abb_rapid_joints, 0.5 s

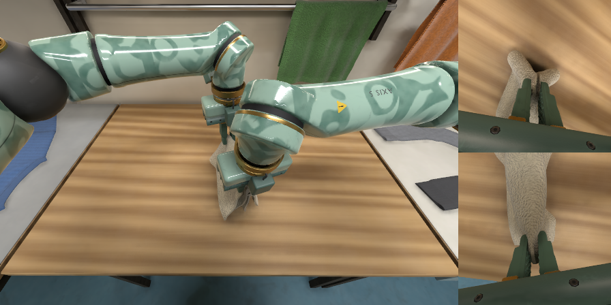R joints 115 22 -90 125 -130 106 51, 440 -33 99, 20 6 -98, 32 -95 1, 11. L joints 118 8 -98 76 -112 104 52, 584 2 98, 0 0 -100, 30 -95 0, 11. Torso joints 149. Base. Head 0 48. Camera 238 0 426, 67 0 -74, 0 -100 0
T_ROB_R: MoveAbsJ [114.8,22.3,-90.0,125.0,-130.0,106.4,50.8], vmax, fine, tool0;
T_ROB_R: g_MoveTo 11.0;
T_ROB_L: MoveAbsJ [118.0,7.7,-97.8,75.5,-112.0,104.2,51.7], vmax, fine, tool0;
T_ROB_L: g_MoveTo 11.1;
Set_torso [149.0];
Set_base [0.0,0.0,0.0];
Set_head [0.0,48.0];

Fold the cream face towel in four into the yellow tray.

T_ROB_R: MoveAbsJ [115.8,29.3,-89.6,129.8,-125.3,101.2,33.9], vmax, fine, tool0;
T_ROB_R: g_MoveTo 6.0;
T_ROB_L: MoveAbsJ [118.0,15.4,-95.5,87.9,-114.0,105.8,73.1], vmax, fine, tool0;
T_ROB_L: g_MoveTo 6.4;
